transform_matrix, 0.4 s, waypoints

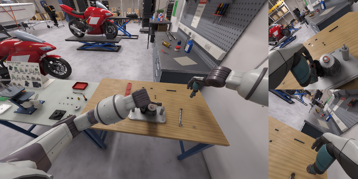R 692 -365 179, 0 -1 -100, 99 -17 1, 68, tips 21 13 153, 34 102 155, 9 102 154. L 570 -10 99, 0 -1 -100, -100 -1 0, 11, tips 24 -35 134, 26 -76 135, 9 -56 78. Base. Camera 156 10 670, 71 9 -70, 12 -99 0
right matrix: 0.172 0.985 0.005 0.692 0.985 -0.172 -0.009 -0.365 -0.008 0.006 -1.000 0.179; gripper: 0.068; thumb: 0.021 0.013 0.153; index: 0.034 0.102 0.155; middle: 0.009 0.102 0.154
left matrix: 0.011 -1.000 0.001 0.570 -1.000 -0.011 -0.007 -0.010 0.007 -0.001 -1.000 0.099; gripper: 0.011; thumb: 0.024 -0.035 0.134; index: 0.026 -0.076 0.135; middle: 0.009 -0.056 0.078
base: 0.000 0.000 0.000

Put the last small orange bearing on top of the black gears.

right matrix: 0.173 0.985 0.004 0.692 0.985 -0.172 -0.009 -0.365 -0.008 0.006 -1.000 0.179; gripper: 0.069
left matrix: 0.012 -1.000 0.002 0.571 -1.000 -0.012 -0.007 -0.010 0.007 -0.002 -1.000 0.098; gripper: 0.010
